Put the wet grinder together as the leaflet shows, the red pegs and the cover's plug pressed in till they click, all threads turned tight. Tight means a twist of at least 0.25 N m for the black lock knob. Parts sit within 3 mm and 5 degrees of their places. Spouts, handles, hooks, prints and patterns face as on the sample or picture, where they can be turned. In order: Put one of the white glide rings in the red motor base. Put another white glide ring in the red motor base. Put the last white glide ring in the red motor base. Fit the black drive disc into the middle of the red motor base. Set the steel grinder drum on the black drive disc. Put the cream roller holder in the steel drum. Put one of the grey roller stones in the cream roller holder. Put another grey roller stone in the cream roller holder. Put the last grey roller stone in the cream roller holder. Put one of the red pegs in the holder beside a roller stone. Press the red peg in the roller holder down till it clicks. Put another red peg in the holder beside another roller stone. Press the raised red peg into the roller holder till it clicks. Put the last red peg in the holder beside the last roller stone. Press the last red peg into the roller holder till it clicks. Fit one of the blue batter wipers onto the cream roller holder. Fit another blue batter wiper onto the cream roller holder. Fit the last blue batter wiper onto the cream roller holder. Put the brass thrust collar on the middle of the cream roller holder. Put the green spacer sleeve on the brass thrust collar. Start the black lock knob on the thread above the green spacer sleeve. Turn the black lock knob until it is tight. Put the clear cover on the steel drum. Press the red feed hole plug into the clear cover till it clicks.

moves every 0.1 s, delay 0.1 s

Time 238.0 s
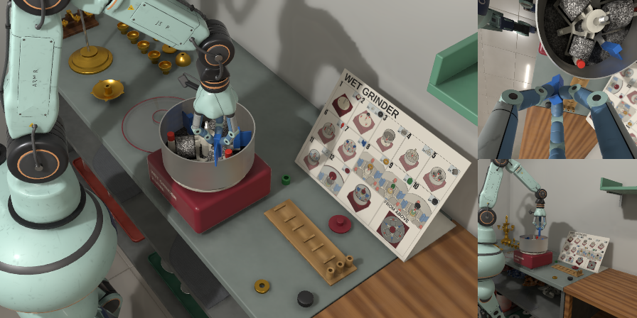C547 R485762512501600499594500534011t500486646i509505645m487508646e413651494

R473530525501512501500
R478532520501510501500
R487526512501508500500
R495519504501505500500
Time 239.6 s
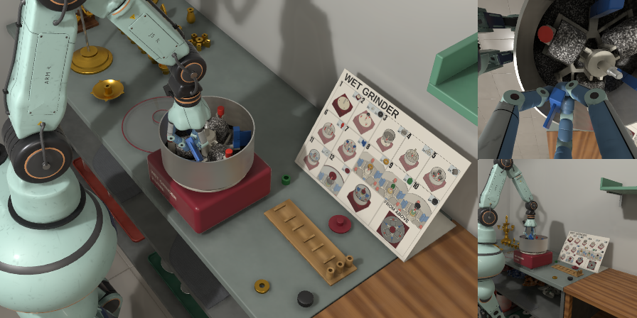C547 R470786524501600501600499508008t500489645i510497644m509511636e421654500

R501514499503500499500t500515492i484499492m488486505
R500515499i482497489m498485499
R499514498501500500500t500516491i480495487m503483494
R499509498t500516490i479494485m505482491
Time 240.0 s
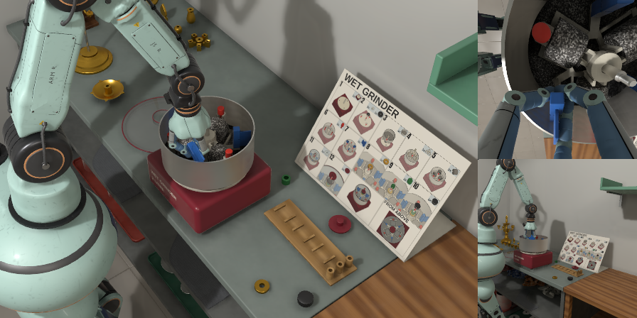C547 R471791525503600505600497508005t500491644i507498643m507512638e425656501

Rt500517490i478494485m504481492
R498499499499501501500
R498497499498502501500m504482493
R499496499498502501500
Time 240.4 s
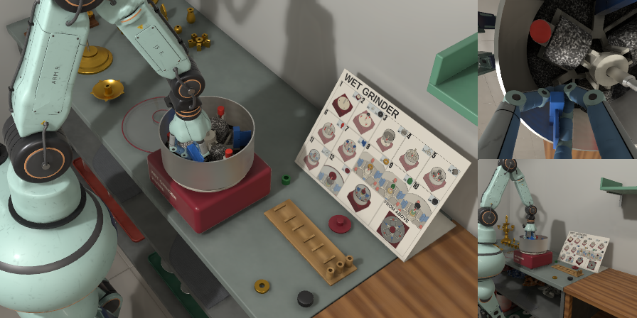C547 R471793524502600503600497509005t500491644i507498643m508511637e426656502

R499495499498502501500
hold
hold
hold
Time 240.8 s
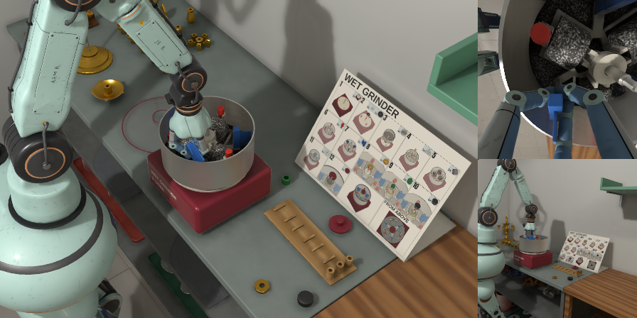C547 R471791525501600500600499507004t500491644i507498643m508511638e426656503

R500499500
R501499502
R502499503500500500500
R503499503
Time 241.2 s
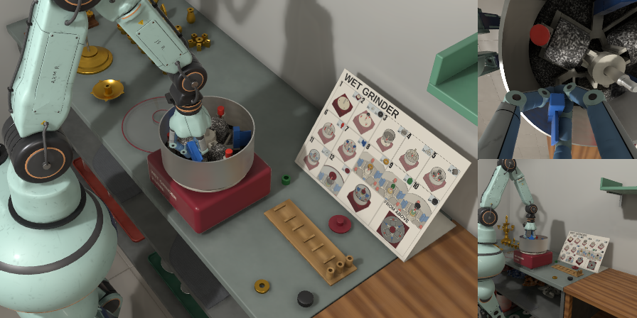C547 R471791525501600500600499507003t500491644i507498643m507510638e426656503

Rt500511494i484498491m499487497
Rt500506498i491502497m492491502
Rm493491502
Rm497492500
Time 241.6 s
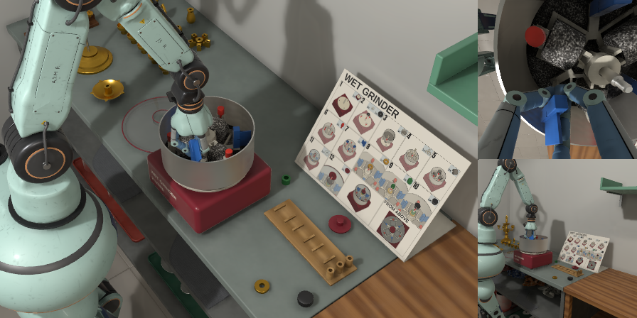C547 R471791526501600500600499507001t500491645i508498643m503508640e426656503

R500500500i489500496
R500500501t500509495i487498493m504491496
R500500502t500507496i489499495m502492497
R501499503m502493498
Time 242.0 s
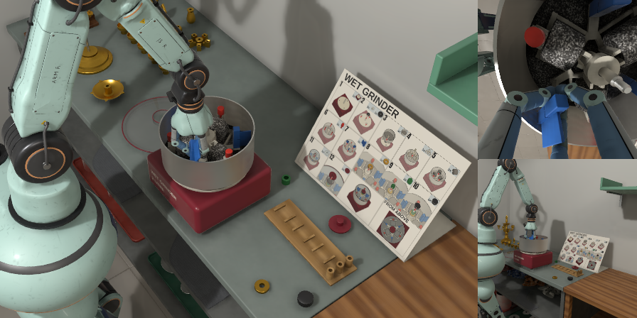C547 R472791526501600500600499507000t500491645i508499644m499506642e426656503

R501499503
hold
R500500501
Rt500502502i497504503m496498504
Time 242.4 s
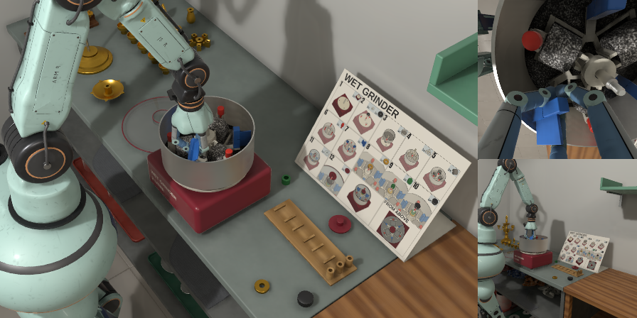C547 R472791527501600500600499507000t500491645i508500644m497505643e426656504

hold
Rt500504500i496502501m499498502
R500499500498500501500t500502499m500499500
R500497500496500501500t500509494i488494492m510493493
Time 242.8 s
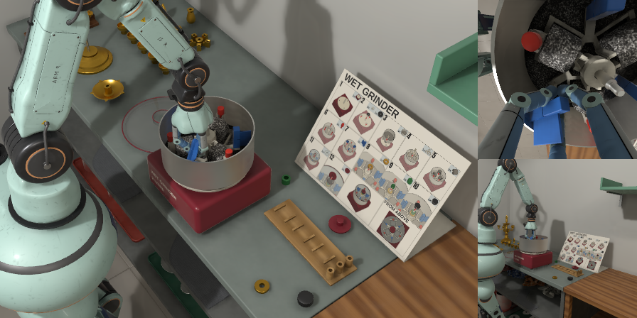C547 R472791527501600500600499507001t500492648i508503648m493505647e426656504

R500496501495500501500t500513492i483491488m515490489
R500496501495500501500t500510494i486493491m511492492
R501496500496500501500
R501496500496500501500t500510495m511493493
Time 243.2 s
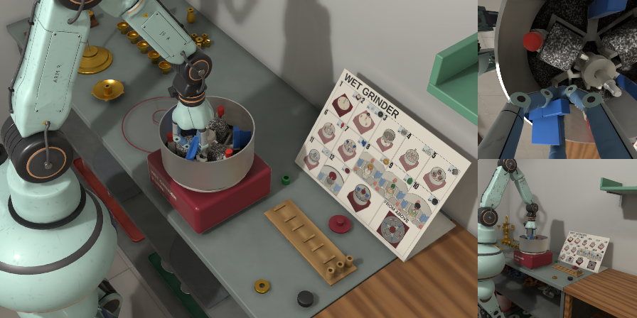C547 R472789527499600494600501507000t500493646i506503646m495504646e426657505

R500496501495500501500i486493491m512492492
R500496501495500501500t500511494
R500496501495500502500i485492490m513492491
R500496501495500502500t500512494
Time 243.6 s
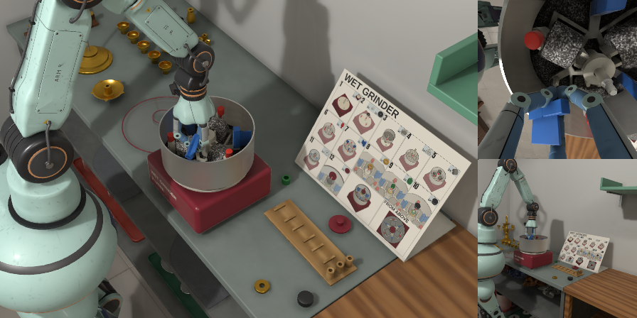C547 R472787527497599487600503507000t500493646i506503646m495504646e426657506

R500496501496500501500t500512493i484492489
R500497500496500501500m514491490
Rt500513493i483491489
Ri483491488m515490489
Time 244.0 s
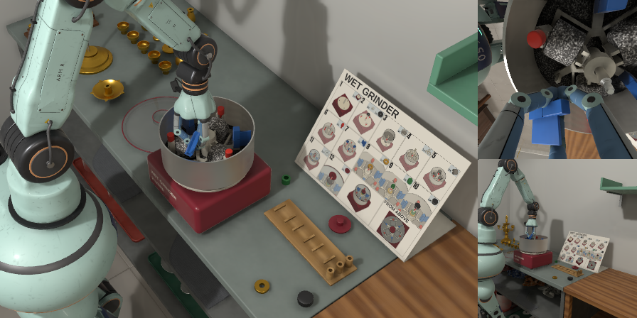C547 R472786528495598481600506507000t500494646i506503646m495504645e427658508

Ri482490488
R500500500t500514492i482490487m516490489
R500499500i481490487m517489488
R500493500t500515491i480490486
R500485500i480489485m517489487
R500479499500498500500m518488487
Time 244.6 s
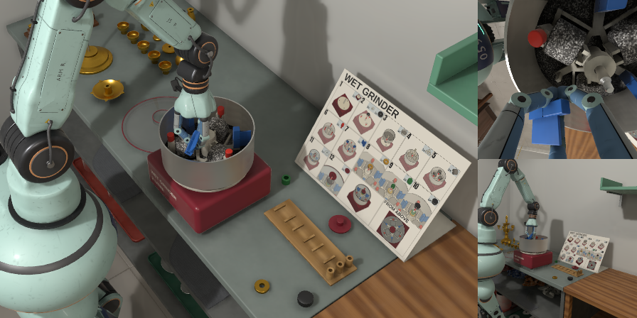C547 R472784528495598480600506507000t500494646i506503646m495504645e427657507

R503477497501496500500t500516490i479489484m518488486
R511484490501494500500m519488486
R520491482501493500500i478488484m519488485
R525496478500493501500t500517490i478488483m520487485
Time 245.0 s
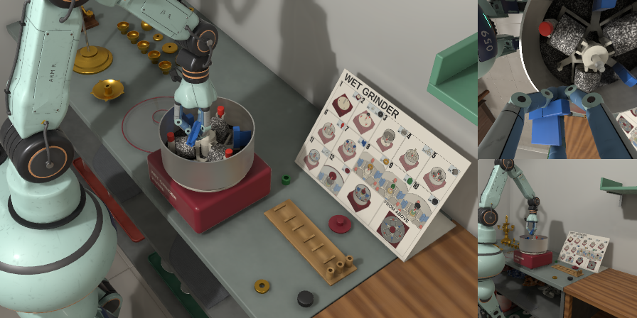C547 R474776526496598481599506512000t500494646i506503646m495504645e422655503

R525498477500493501500m520487484
R525500478500493500500t500518489i476487481m521486483
R524503478501492499500t500519487i475486479m523486481
R523507479501492499500t500520487i474486479m523485481
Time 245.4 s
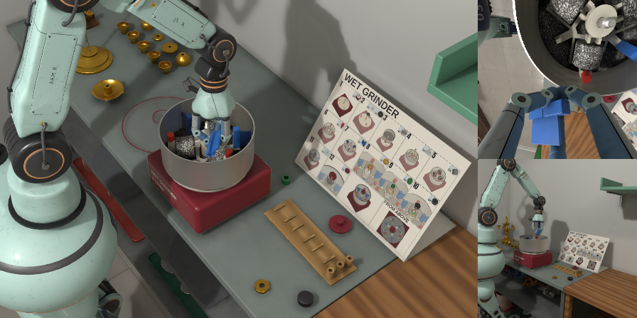C547 R485775516497598482597507523000t500494646i506503646m495504645e426656501

R522512479500492500500
R521517481500492500500
R519521483500492500500
R517524485500493500500
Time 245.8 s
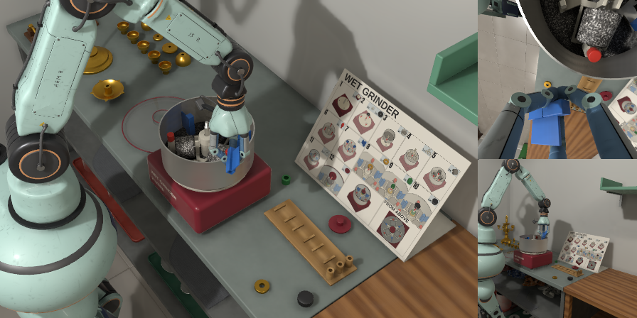C547 R495780506499599483594507535000t500494646i506503646m495504645e433659500

R516526486500493499500
R515526487500493499500
R514526487501493499500
R515527487501492500500
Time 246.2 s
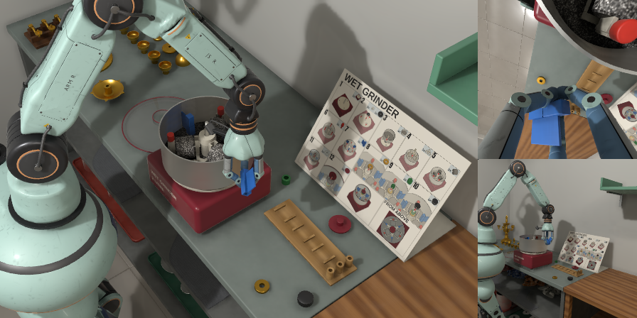C547 R502791500501599483589507545000t500494646i506503646m495504645e444664500

R515527487500493500500
R514527487500493499500
R513527488501493499500
R512529489501492500500
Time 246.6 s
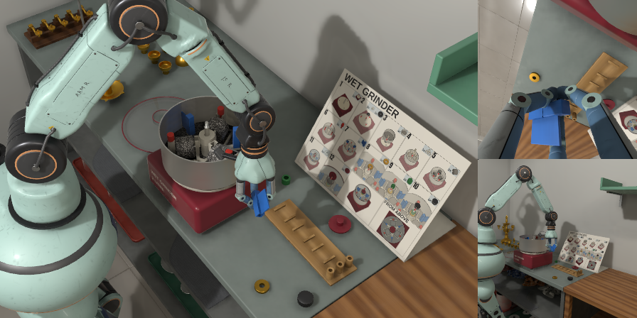C547 R508803494503599484584506554000t500494646i506503646m495504645e454671498

R510530491500492500500
R507532494500493499500
R504533497500493499500
R502532498500493499500
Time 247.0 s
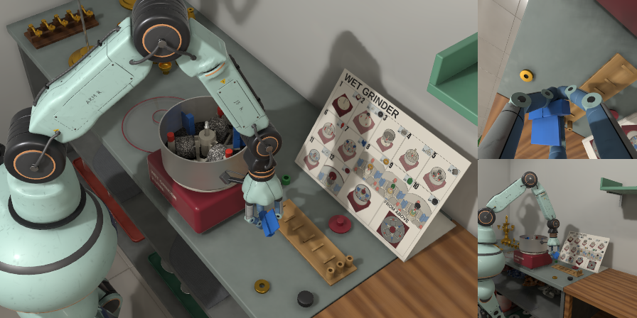C547 R512817490505599486577506564000t500494646i506503646m495504645e464680497

R500532499500493500500
R500529500500495500500
R500524500500497499500t500519488
R500518500500498499500
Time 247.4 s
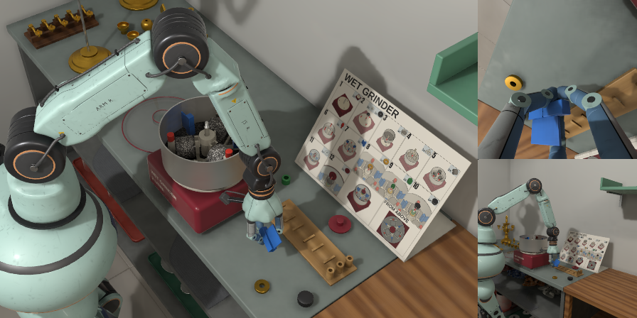C547 R513831490506599486570506571000t500494646i506503646m495504645e471690497

R500513500
R500507500
hold
hold
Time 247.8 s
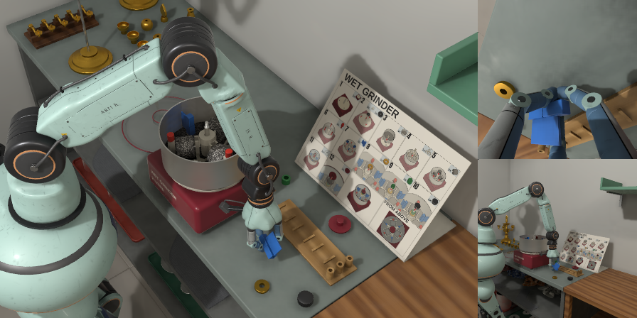C547 R513837490507599486569505572000t500494646i506503646m495504645e474694498

hold
R500501500501500500500
R500503500503500501500
R500504500504500501500
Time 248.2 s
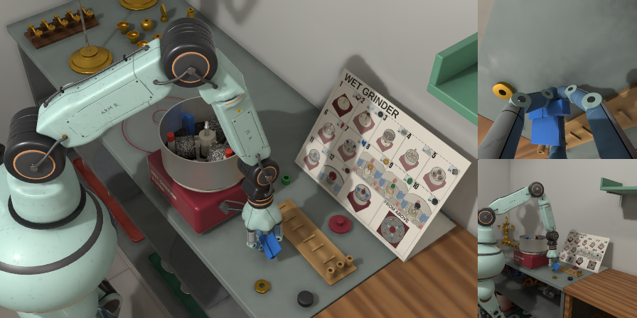C547 R513838490507599487569505572000t500494646i506503646m495504645e474694497

R500504500506500501500
R500503500507501502500
R500503499508501502500
R500503499510501501500
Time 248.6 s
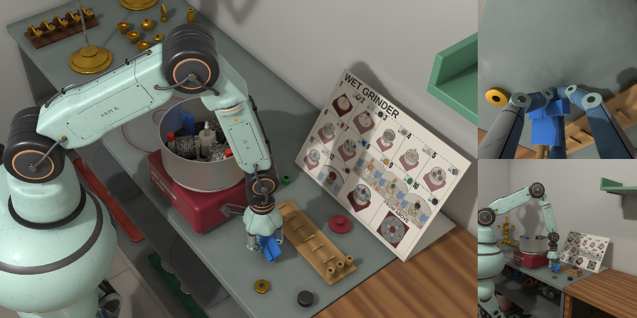C547 R513839490504600496570500572000t500494646i506503646m495504645e476695494

R501502499511501501500
R502500498512501502500
R502499498513501503500
R501499498514501503500
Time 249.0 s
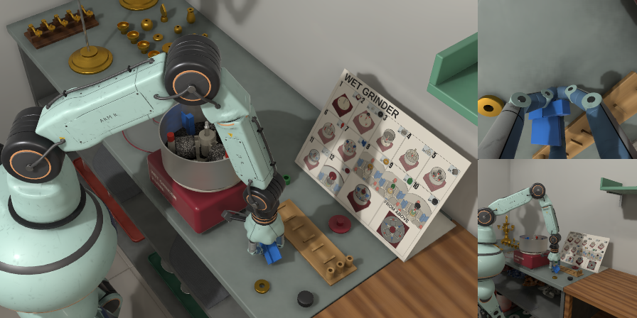C547 R513840489502599512571490569000t500494646i506503646m495504645e477697488

R502499497515501503500
R502497497515502503500
R502495496516502504500
R501496496516502504500
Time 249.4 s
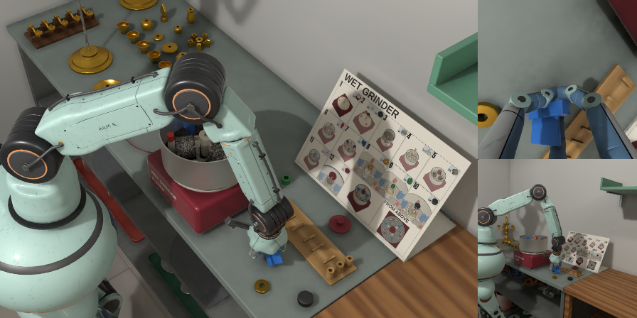C547 R514839489498594534574478564000t500494646i506503646m495504645e478700479

R502496495516503504500
R502496495515503505500t500520487
R503496495515502505500
R503497495515502506500
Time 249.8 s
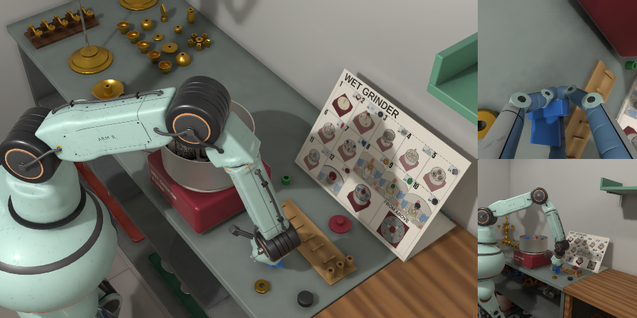C547 R514837487494583555578470555000t500494646i506503646m495504645e480706469

R502497494515501507500
R502497494515500507500
R503498494515500506500
R503499494515501506500
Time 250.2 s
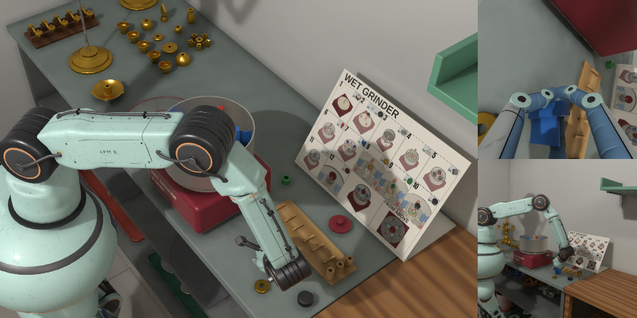C547 R515835486487568572582466547000t500494646i506503646m495504645e481716460

R502499494514501506500
R502499495513500506500
R502499495511500505500
R502500496510501505500
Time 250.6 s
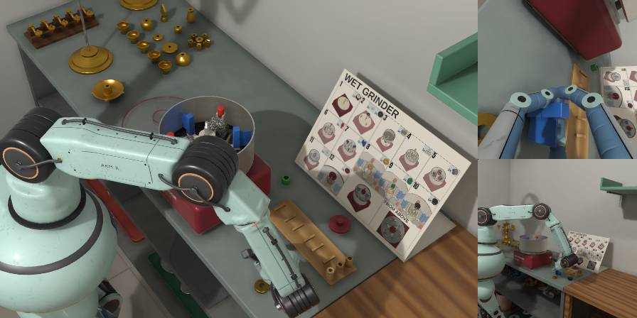C547 R516834483482550585585464539000t500494646i506503646m495504645e482729454

R502500497510501504500
R501500497508500503500
R501500497506500503500
hold
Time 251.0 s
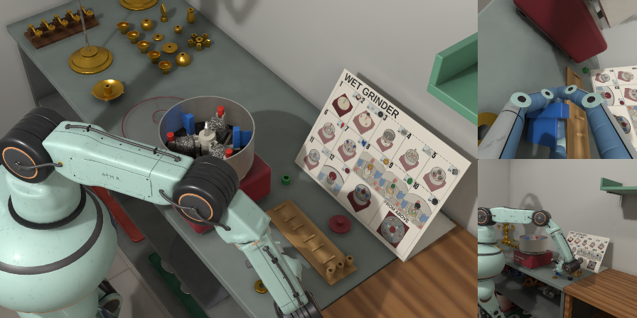C547 R517833482480538590587465534000t500494646i506503646m495504645e482739451

R500500500502500501500
R500500500
hold
hold
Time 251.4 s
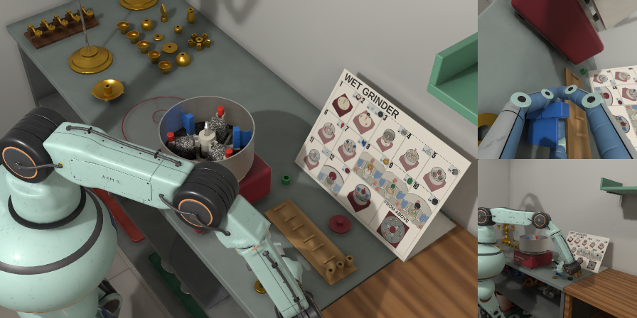C547 R517833482480535591588465533000t500494646i506503646m495504645e482742450

hold
Rt500516489i478488482m519488484
Rt500500496i494497493m504496494
Rt500483500i513508499m486507500
Rt500477501i520513501m479511502
hold
